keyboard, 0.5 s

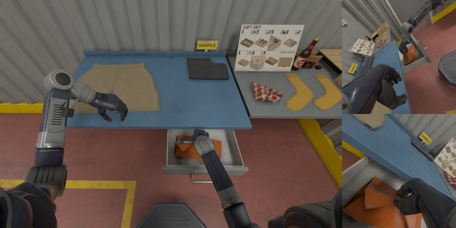R 134 738 364, 0 100 3, 14 -3 99, 0, tips 16 43 123, 23 58 126, 4 55 125, -12 50 121, -28 51 109. L -236 514 366, 0 100 0, -98 0 -18, 37, tips 15 -21 124, 21 -72 125, 4 -73 125, -12 -73 122, -27 -75 110. Base. Head 0 53. Camera 1508, 0 80 61, 100 0 0

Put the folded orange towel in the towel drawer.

R> a1 r3 s12 L> x1
